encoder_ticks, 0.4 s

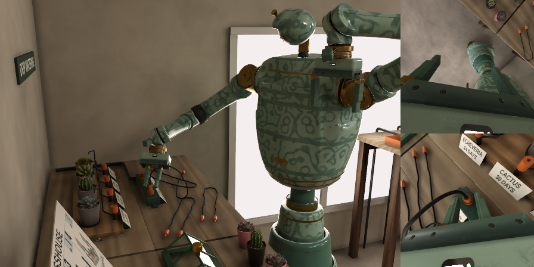R joints 25 54 -33 95 85 -53 -8, 525 -308 69, 53 42 -74, 62 -78 0, 32. L joints 170 59 -137 119 -91 116 -172, 330 309 432, 0 0 -100, 1 -100 0, 110. Torso joints 393. Base. Camera 1240 855 613, -62 -75 -25, -77 64 -1
2337,2662,1674,3129,3010,1440,1962,32,3977,2721,485,3402,1014,3373,88,110,393,0,0,2048

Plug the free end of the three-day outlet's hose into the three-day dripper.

2329,2674,1678,3141,3014,1442,1965,32,3977,2721,485,3403,1014,3373,89,110,393,0,0,2048
